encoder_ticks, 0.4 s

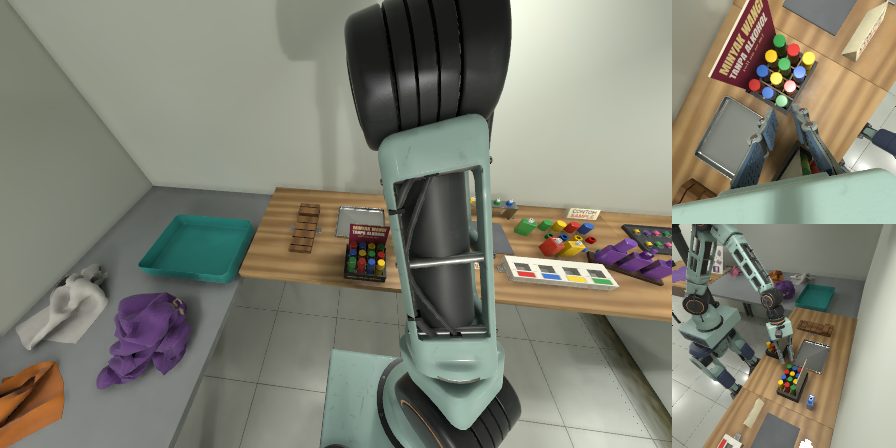R joints -40 28 -41 120 7 25 44, 507 -24 122, 24 -24 -94, -70 -71 0, 28. Torso joints 397. Base. Camera -2 144 680, 65 7 -76, 11 -99 0
1590,2368,1585,3410,2124,2334,2549,28,397,0,0,2048

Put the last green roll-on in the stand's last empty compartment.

1411,2264,1469,3439,2025,2428,2668,60,397,0,0,2048
